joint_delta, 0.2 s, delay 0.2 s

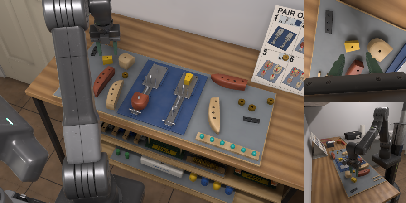R joints -23 45 70 0 65 3, 614 165 82, 0 -1 -100, 34 -94 0, 50. Torso joints 453. Base. Camera -282 -285 993, 60 18 -78, 28 -96 0

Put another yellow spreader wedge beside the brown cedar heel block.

R490538449504509480500
